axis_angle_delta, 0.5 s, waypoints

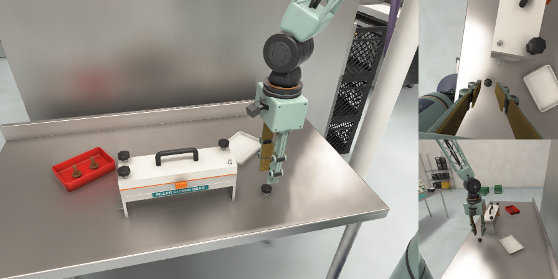R 356 -374 943, 1 1 -100, 2 -100 -1, 45. Base. Camera 674 234 1505, -19 -80 -57, -97 23 1

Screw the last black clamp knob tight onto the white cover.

position: -0.2 0.1 -6.0; rotation: -0.12 0.19 0.97 3.6
base: 0.0 0.0 0.0
